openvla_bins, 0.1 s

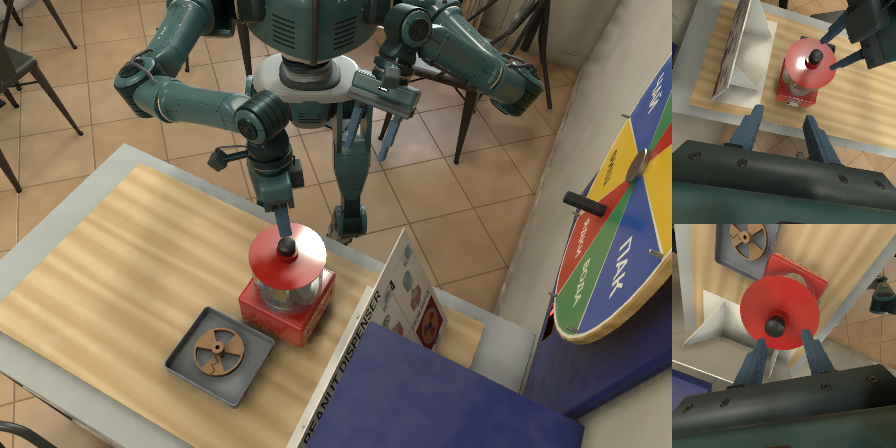R -91 -9 884, 7 69 72, -18 -70 69, 45. L 53 -134 896, -30 88 37, -90 -39 20, 52. Base. Camera 1037, 6 -57 -82

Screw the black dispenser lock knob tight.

126 122 129 114 119 109 104 128 128 128 128 128 128 121 128 128 128
